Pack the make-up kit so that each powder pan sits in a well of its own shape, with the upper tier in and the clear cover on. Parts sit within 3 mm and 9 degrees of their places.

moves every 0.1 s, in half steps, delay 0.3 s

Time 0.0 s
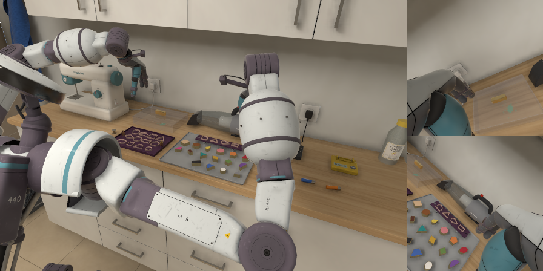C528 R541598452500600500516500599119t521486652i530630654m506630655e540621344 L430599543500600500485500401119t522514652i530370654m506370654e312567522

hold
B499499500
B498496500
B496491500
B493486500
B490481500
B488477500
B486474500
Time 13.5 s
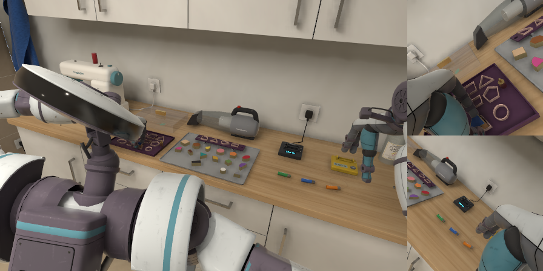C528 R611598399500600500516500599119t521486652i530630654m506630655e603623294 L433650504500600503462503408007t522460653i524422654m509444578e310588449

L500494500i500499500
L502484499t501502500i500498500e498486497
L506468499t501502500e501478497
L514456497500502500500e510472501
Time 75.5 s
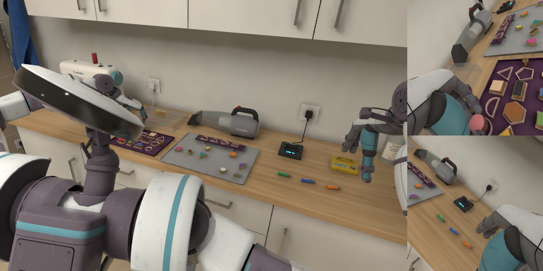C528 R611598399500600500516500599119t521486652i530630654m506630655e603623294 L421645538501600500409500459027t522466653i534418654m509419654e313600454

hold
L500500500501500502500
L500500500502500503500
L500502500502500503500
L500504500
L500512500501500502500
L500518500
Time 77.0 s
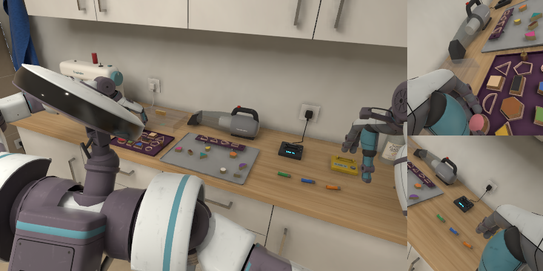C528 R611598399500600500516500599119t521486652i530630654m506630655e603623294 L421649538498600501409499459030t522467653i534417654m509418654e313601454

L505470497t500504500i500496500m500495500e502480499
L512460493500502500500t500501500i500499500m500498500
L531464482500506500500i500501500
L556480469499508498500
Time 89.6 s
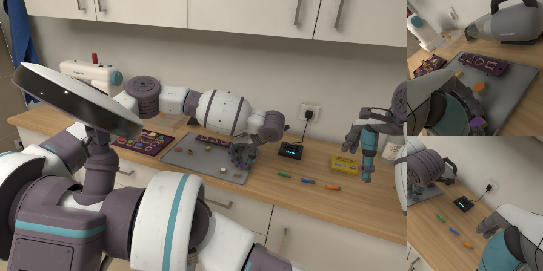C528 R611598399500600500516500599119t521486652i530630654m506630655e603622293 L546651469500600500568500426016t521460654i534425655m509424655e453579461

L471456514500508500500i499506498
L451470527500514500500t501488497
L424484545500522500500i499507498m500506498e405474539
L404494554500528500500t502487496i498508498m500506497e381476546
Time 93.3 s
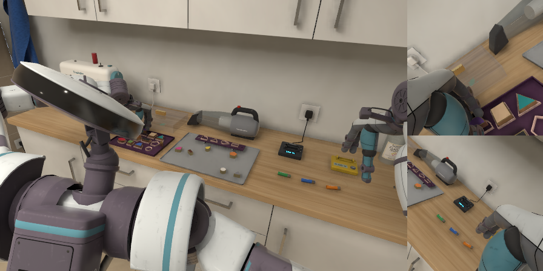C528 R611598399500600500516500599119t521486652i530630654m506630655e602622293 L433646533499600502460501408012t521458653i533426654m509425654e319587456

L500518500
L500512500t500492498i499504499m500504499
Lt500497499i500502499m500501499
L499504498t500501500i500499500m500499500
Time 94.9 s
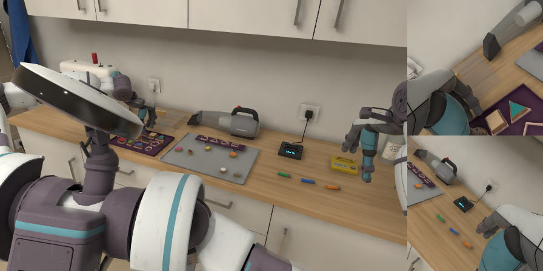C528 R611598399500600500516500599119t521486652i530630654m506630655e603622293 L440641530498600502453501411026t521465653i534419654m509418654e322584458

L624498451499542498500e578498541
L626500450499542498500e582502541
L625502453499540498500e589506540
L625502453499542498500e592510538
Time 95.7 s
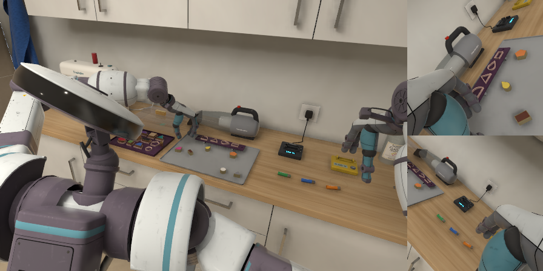C528 R611598399500600500516500599119t521486652i530630654m506630655e603622293 L485641512499600501415500447037t521471653i534413655m509413654e353583474

L623500454499542498500e612528520
L619500454499540498500e613528514
L604500460499534498500e601528508
L584502467499528498500e584524503
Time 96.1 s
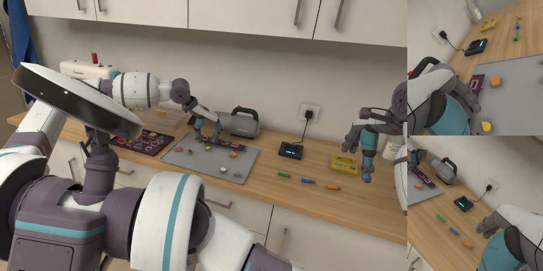C528 R611598399500600500516500599119t521486652i530630654m506630655e603622293 L513641501499600501403500477037t521471653i534413655m509413654e375587480

L555502480501518497500
L531506490501510497500
L511508496
L503510498
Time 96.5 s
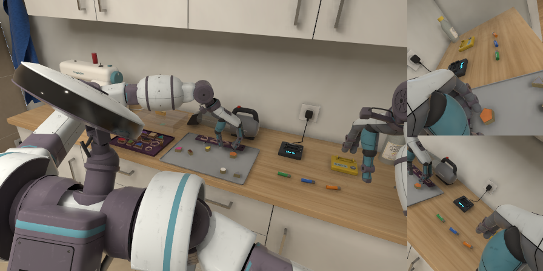C528 R611598399500600500516500599119t521486652i530630654m506630655e603622293 L535641493500600500400500502037t521471653i534413655m509413654e396592482

L500510500
hold
hold
hold
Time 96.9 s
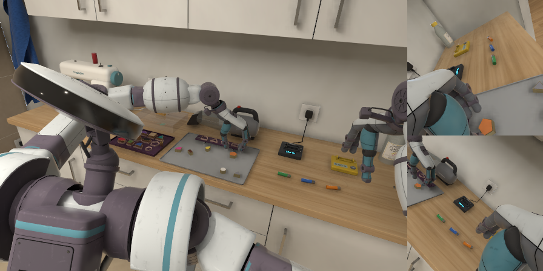C528 R611598399500600500516500599119t521486652i530630654m506630655e603622293 L539643491501600500400501507037t521471653i534413655m509413654e400594482

L501506493500502500500
L500514488
L500526488
L499532494
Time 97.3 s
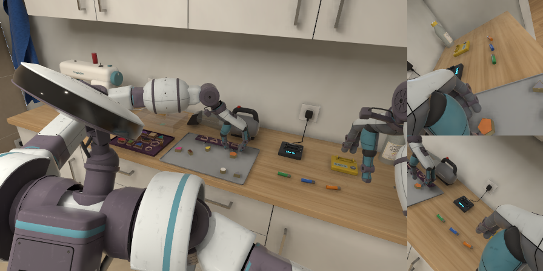C528 R611598399500600500516500599119t521486652i530630654m506630655e603622293 L539644491501600500400501507037t521471653i534413655m509413654e400595482

L499528498
L500518500t501497500i500501500m500501500e500500500
L500508500t501494500i500505500m500505500e500500500
L500504500e500500500
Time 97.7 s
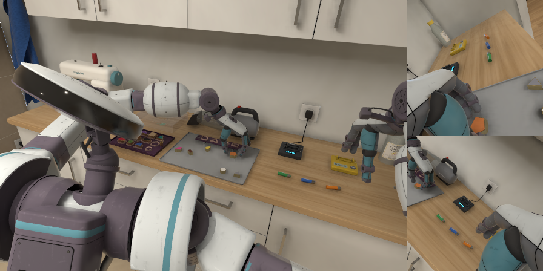C528 R611598399500600500516500599119t521486652i530630654m506630655e603622293 L539649489501600500400501508037t521471653i534413655m509413654e400597482

Lt500495500i500505500m500505500
L500502500t500496500i500505500m500505500
Lt500496500i500505500m500505500
Lt500500499i500501500m500501500
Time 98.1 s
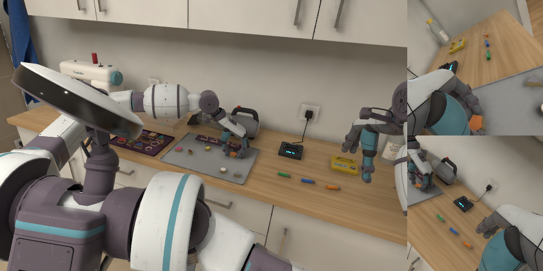C528 R611598399500600500516500599119t521486652i530630654m506630655e603622293 L539651489501600500400501508028t522465653i534417655m509418654e400598482

L500500500t500493498i499502499m500502499
L500500500t501486496i499505498m500505497
L500494500t501482495i499507498m499507497
L500484500i499508498
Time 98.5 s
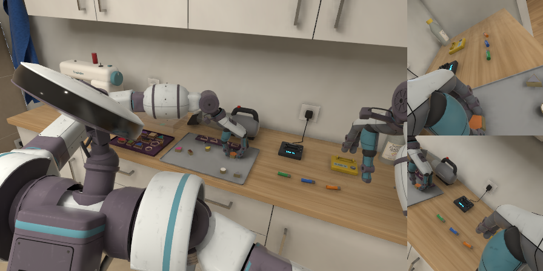C528 R611598399500600500516500599119t521486652i530630654m506630655e603622293 L539651489501600500400501508024t522465653i534420655m509420655e400598482

L496466500m500508498
L489454501500496500500
L470456508500488500500m500508497e469464497
L448468513498478501500e442458496
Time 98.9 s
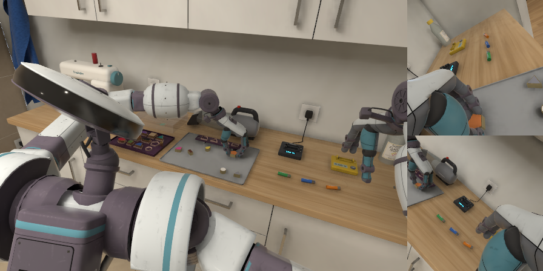C528 R611598399500600500516500599119t521486652i530630654m506630655e603622293 L539649489501600500400501508021t521462652i534420654m508420654e400597482

L415484520498466501500e414456493
L394494523500458500500e389462491
L380498528500454500500e380462482
L376500528500452500500e383464476
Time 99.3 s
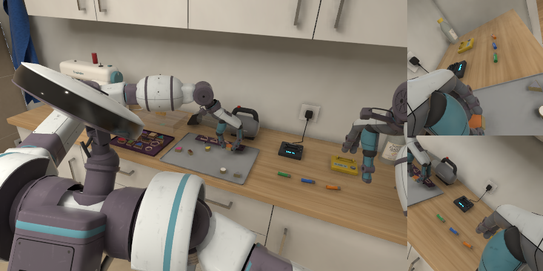C528 R611598399500600500516500599119t521486652i530630654m506630655e603622293 L532641491501600500400501497021t521462653i534420654m509421654e394591482

L376500528500452500500e385468470
L378502527499452503500e393476468
L379498529499452503500e400476464
L377498530499450503500e403484462
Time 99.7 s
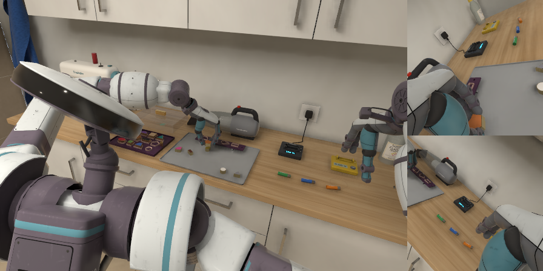C528 R611598399500600500516500599119t521486652i530630654m506630655e602622293 L511641496501600500405501469021t521462653i534420654m509421654e371583478

L376500528498450501500e406486459
L379498529501450502500e410492459
L380500528501452502500e422496459
L387500527499456503500e429496459
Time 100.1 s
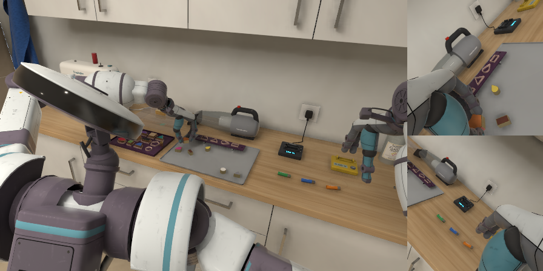C528 R611598399500600500516500599119t521486652i530630654m506630655e603622293 L483641503501600500424501435021t521462653i534420654m509421654e349579471

L405502523499462503500e444494465
L427504518499470503500
L454512512499480503500
L474518507499490503500
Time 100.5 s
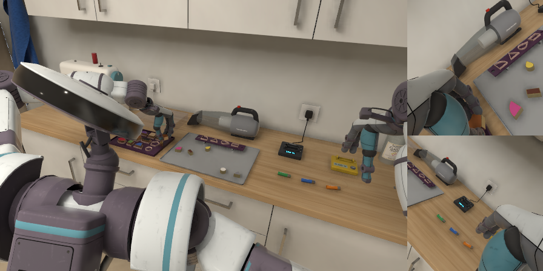C528 R611598399500600500516500599119t521486652i530630654m506630655e602622293 L459641508502600500448501414021t521462653i534420654m509421654e332579463

L490524503
L498522501
L500516500501500502500
L500508500
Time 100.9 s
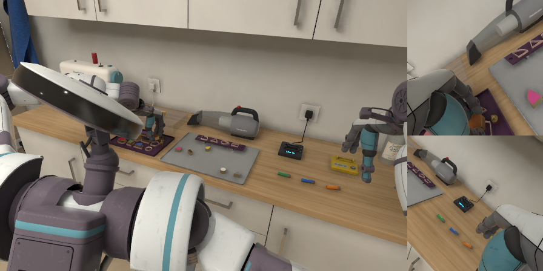C528 R611598399500600500516500599119t521486652i530630654m506630655e602622293 L450643510501600500460500409021t521462653i534420654m509421654e326580459

hold
hold
L500500500503500498500
L499500498504500495500
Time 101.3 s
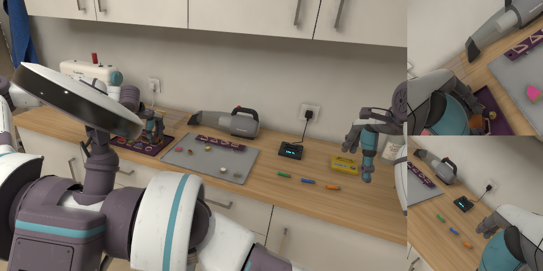C528 R611598399500600500516500599119t521486652i530630654m506630655e603622293 L450646510500600500460500409021t521462653i534420654m509421654e326581460

L498502497
L499504498501500497500
L502512499
L502518499
L502518499
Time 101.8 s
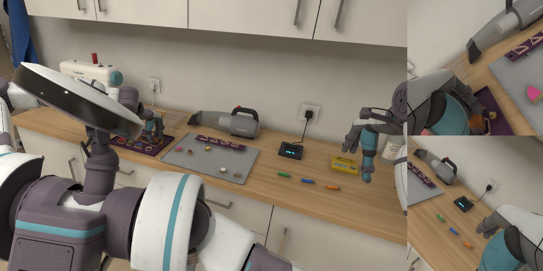C528 R611598399500600500516500599119t521486652i530630654m506630655e603622293 L450646510502600502460503409021t521462653i534420654m509421654e324582459

L500512500t501489497i499507498m500506498e500498500
L500506500t500496499i500502499m500502499
Lt500501500i500499500m500499500
L500506500
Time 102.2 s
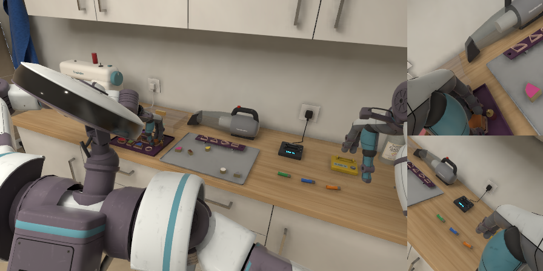C528 R611598399500600500516500599119t521486652i530630654m506630655e603622293 L450649510503600502460503409021t521462653i534420654m509421654e324584459

L500504500i500499500m500498501
L500496500t500500499i500498500m500498501
L500486500t500502500i500496500m500495501
L503470498t500503500i500495500m500494501
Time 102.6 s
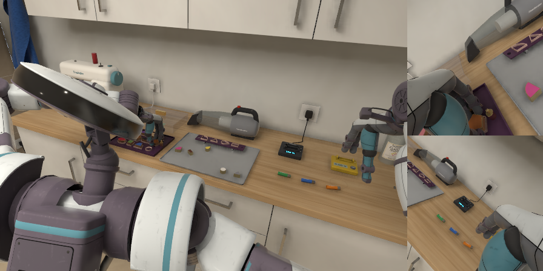C528 R611598399500600500516500599119t521486652i530630654m506630655e602622293 L450649510503600503460504409024t521464653i534420654m509421653e324583459

L511458491500504500500t500501500i500499500m500498500
L536462478500510500500i500501500
L559478462501518502500t500500501e538478518
L587492447499528503500e555478529
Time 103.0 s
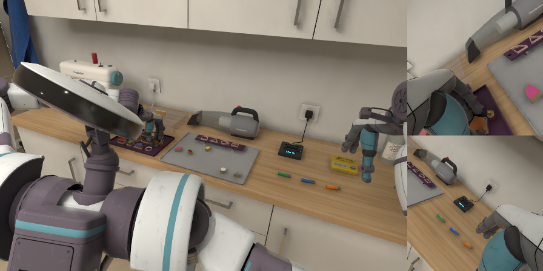C528 R611598399500600500516500599119t521486652i530630654m506630655e603622293 L450647510503600502460503409030t521466653i534416654m509416654e324582459

L604498435499534503500e568482535
L612500430500536500500t500501500e579488538
L615500427500536500500e583488538
L613500428498536501500e591488536
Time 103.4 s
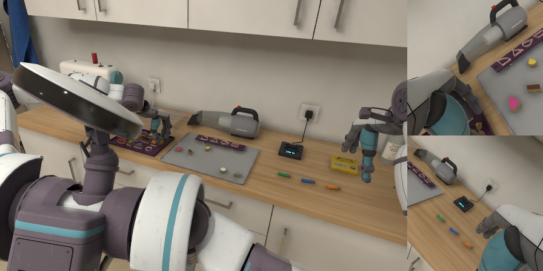C528 R611598399500600500516500599119t521486652i530630654m506630655e603622293 L461641503502600502449503414030t521467653i534417654m509416654e331578462

L615500427498536501500e597492535
L615502427498536501500e594496532
L616500428499538498500e601500528
L612500430499536498500e601500524
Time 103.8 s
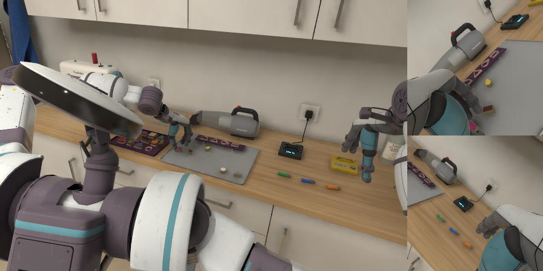C528 R611598399500600500516500599119t521486652i530630654m506630655e603622293 L484641488501600502429502429031t521467653i534417654m509416654e348575470

L609500432499536498500e600502520
L597500439500532500500e593502514
L582500450498526501500e578508512
L554502465499516498500e554508506
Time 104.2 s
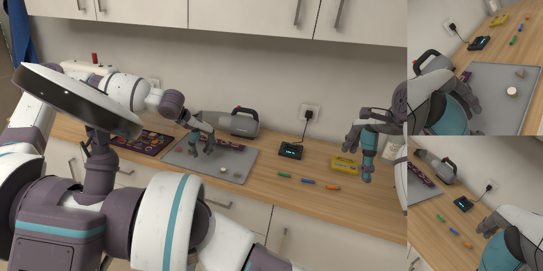C528 R611598399500600500516500599119t521486652i530630654m506630655e603622293 L507641473501600501414501450031t521468653i534417654m509416654e369574475

L530506481499510498500
L512508493
L502510499
L500510500
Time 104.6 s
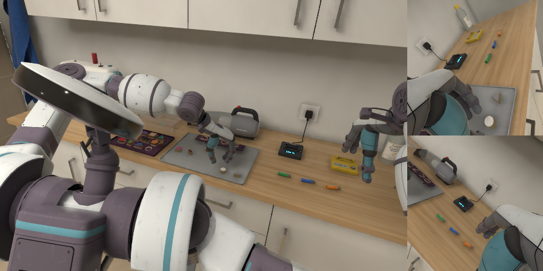C528 R611598399500600500516500599119t521486652i530630654m506630655e603622293 L523641463500600500406500466031t521468653i534417654m509416654e386574478

hold
L500502500
hold
hold
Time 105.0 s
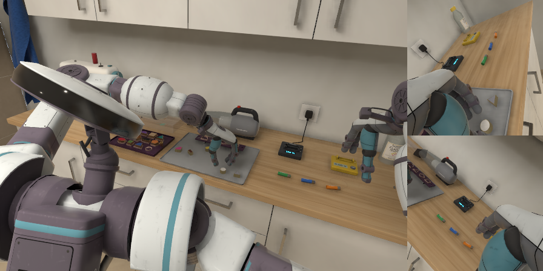C528 R611598399500600500516500599119t521486652i530630654m506630655e602622293 L525643462500600500405500468031t521468653i534417654m509416654e387576478

hold
L503506496
L504514491499502498500
L504526491
L503532496
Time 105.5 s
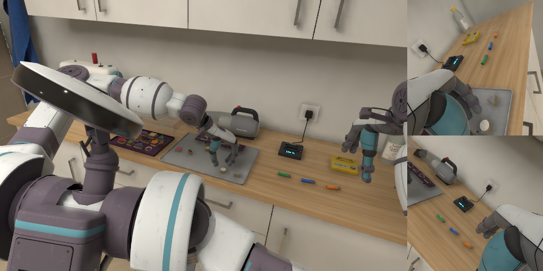C528 R611598399500600500516500599119t521486652i530630654m506630655e602622293 L525644462500600500405501468031t521468653i534417654m509416654e387576478

L502526499
L502516499t500498500i500501500m500501500
L500508500t500494500i500504500m500505500e500500500
L499506498e502498499
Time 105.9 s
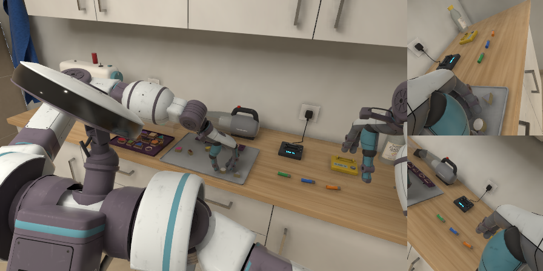C528 R611598399500600500516500599119t521486652i530630654m506630655e602622293 L526648460501600500405501469031t521468653i534417654m509416654e388579479

Lt500495500i500505500m500505500e502498499
Lt500495500i500505500m500505500
Li500505500m500505500
L500500500t500500499i499500500m500505500
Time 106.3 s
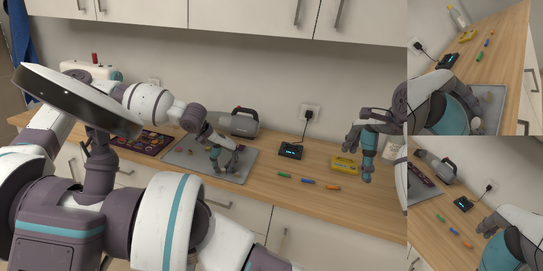C528 R611598399500600500516500599119t521486652i530630654m506630655e603622293 L526651460501600500405501469022t521462653i534420654m509421654e388580479

Lt500496499i499502500m500501500
Lt501489497i499504498m500503498
L500494500t501485496i499506498m500504497
L500484500t501487497i499506498
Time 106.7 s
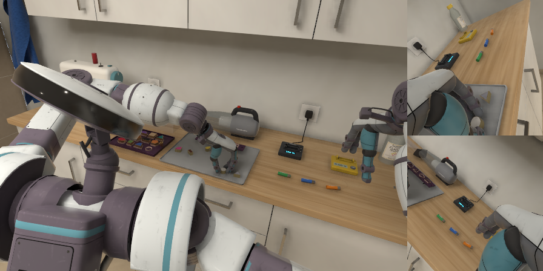C528 R611598399500600500516500599119t521486652i530630654m506630655e602622293 L526650460501600500405501469017t521462653i534423655m509425655e388580479

L497466502i499507498m500505498
L491456505
L473458513e470478492
L451470523500498500500e447482491
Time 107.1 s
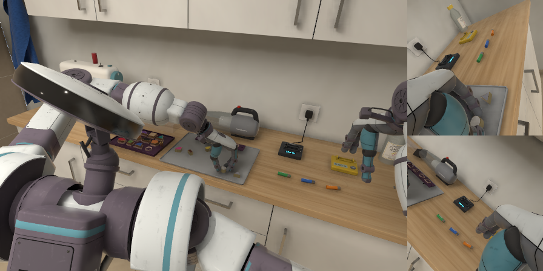C528 R611598399500600500516500599119t521486652i530630654m506630655e602622293 L526649460501600500405501469015t521459653i533423654m509424654e388579479

L424484536498496501500e414494491
L404494545498496501500e395506488
L390500553498496501500t501488496m500506498e385514482
L388500554500496500500t501487496i499508498e382518477
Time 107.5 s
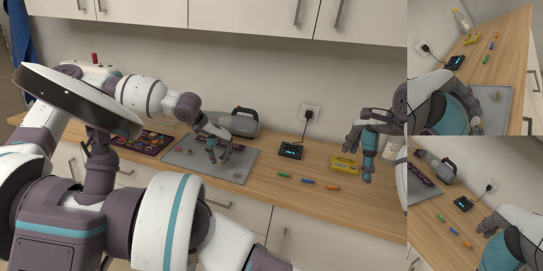C528 R611598399500600500516500599119t521486652i530630654m506630655e602622293 L519641463501600500405501468015t521459653i534423654m509424654e382576478

L387500552501496502500t501485495i499509497m500507497e388518471
L388498554501496502500t501483495i499510497m499508497e389518466
L386500555499496503500e391520460
L386498555498494501500e395522456
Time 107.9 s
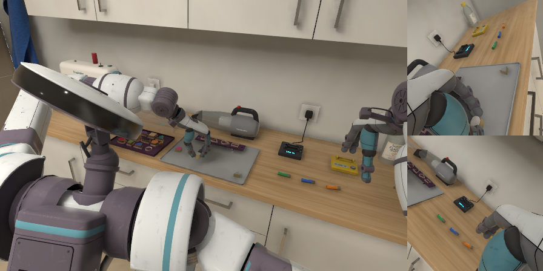C528 R611598399500600500516500599119t521486652i530630654m506630655e602622293 L497641474502600500406502466015t521459653i534423655m509424654e360578474

L386500555t502484495e402520452
L388498554500496500500
L390500550501496502500
L398500548499494503500e425524452
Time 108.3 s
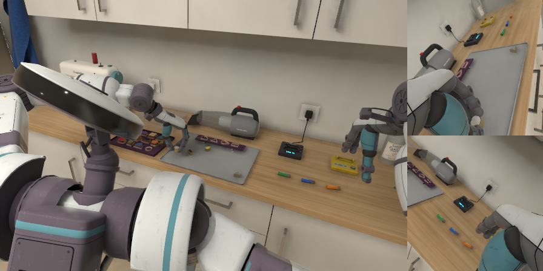C528 R611598399500600500516500599119t521486652i530630654m506630655e602622293 L474641485501600500407501462013t521458653i535424654m508426654e337582467

L415502541e443512459
L433504533
L458512519t502486496i498509498m500505498
L478520510501498502500t501489497i498507498m500504498
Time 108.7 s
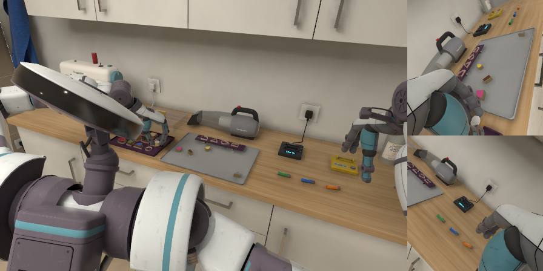C528 R611598399500600500516500599119t521486652i530630654m506630655e602622293 L453641495501600500409501460013t521458653i535424654m508426654e319588456

L491524505
L499522503
L500516500
L502508499
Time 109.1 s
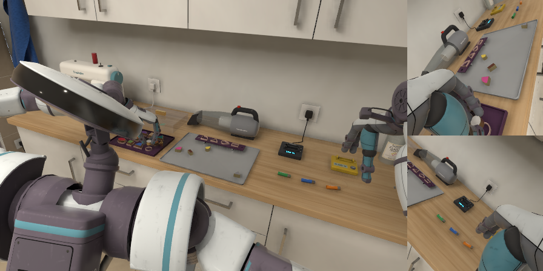C528 R611598399500600500516500599119t521486652i530630654m506630655e602622293 L445643499501600500409501459013t521458653i534423655m508425654e312590451

L500504500
hold
hold
hold
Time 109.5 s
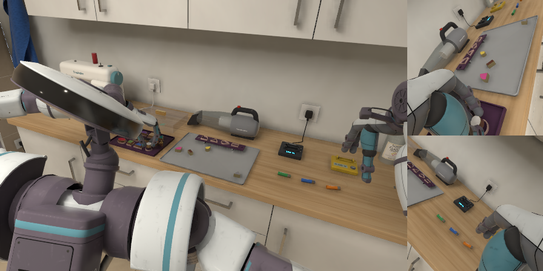C528 R611598399500600500516500599119t521486652i530630654m506630655e602622293 L445646499500600500409500459014t521458653i534423655m508426654e312592452

L498498501498500497500
L497500502495500496500
hold
L497504499497500499500
L498510501
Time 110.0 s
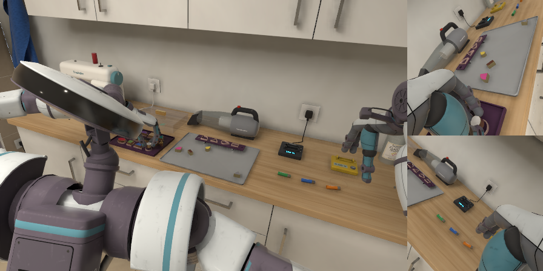C528 R611598399500600500516500599119t521486652i530630654m506630655e602622293 L445646499501600500409501459014t521458653i534423655m508426654e312592452

L500518500
L500516500
L500510500t501492498i499506498m500503499
L500504500t500497499i499502499m500501499
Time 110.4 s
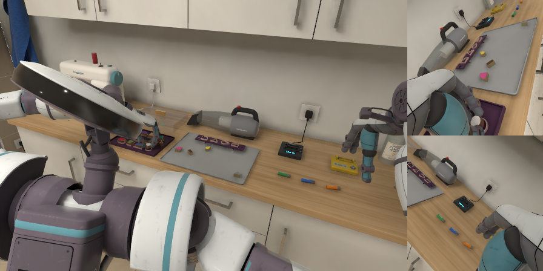C528 R611598399500600500516500599119t521486652i530630654m506630655e602622293 L444647499502600498409501459014t521458653i534423655m508426654e311593451

L500504500t500501500i500499500m500499500
hold
Li500499500m500498501
L500496500t500501500i500499500
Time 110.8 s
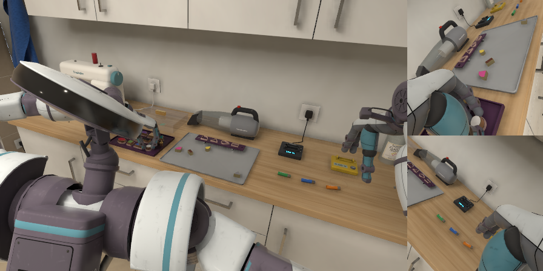C528 R611598399500600500516500599119t521486652i530630654m506630655e602622293 L444649499502600498409501459014t521459653i534423655m508426654e311594451

L500488500t500503500i500497500m500495501e502490499
L503472501t500506500i500495500m500492501e504482500
L511458503500498500500t500502500i499499500m501497500e509476504
L533464507500492500500t501503500i499498500m501496500e523476517
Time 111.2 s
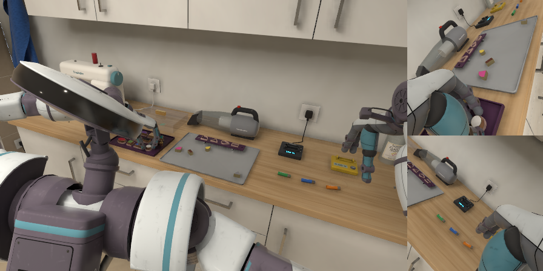C528 R611598399500600500516500599119t521486652i530630654m506630655e602622293 L444649499502600498409501459018t521461653i534421655m508424654e311594451

L560474512500484500500t501505500i499496500m501495500e549468534
L589492516501476502500t501509500i500492500m500491500e575468552
L612494524503472501500t500511500i500489500m500489500e596462561
L624502525503468501500t500511500i500489500m500489500e615468566
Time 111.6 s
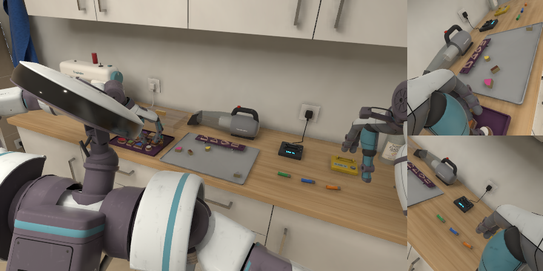C528 R611598399500600500516500599119t521486652i530630654m506630655e602622293 L448642500503600498410501455026t521465653i534418655m509418654e314590453

L628498527504466500500t500508500i500493500e624464561
L628500524504466500500e630468556
L628500524504466500500m500499500e640472550
L629500526504466500500e645476543
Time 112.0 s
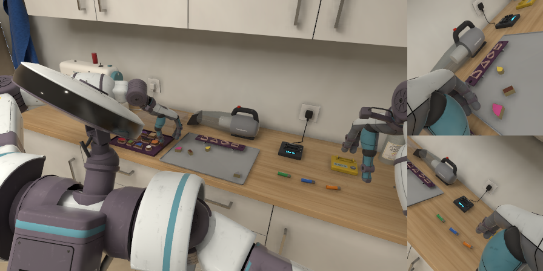C528 R611598399500600500516500599119t521486652i530630654m506630655e603622293 L470641504502600498421501438051t521477653i533405655m509406654e332583464

L629500526504466500500e648480534
L627500525506468499500e644484525
L619500525506470499500e640488516
L603500520503474498500e621492508
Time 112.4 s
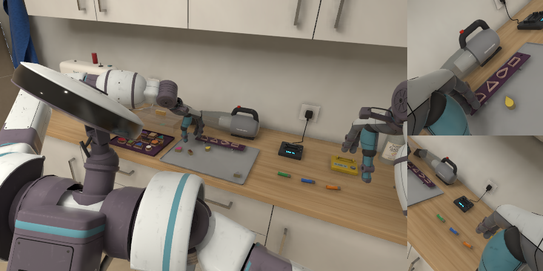C528 R611598399500600500516500599119t521486652i530630654m506630655e603622293 L496641510502600500438501422056t521480653i534404655m509403654e360577474

L583500518503478498500e599494502
L552504512503484498500
L529504507
L509506504502496499500
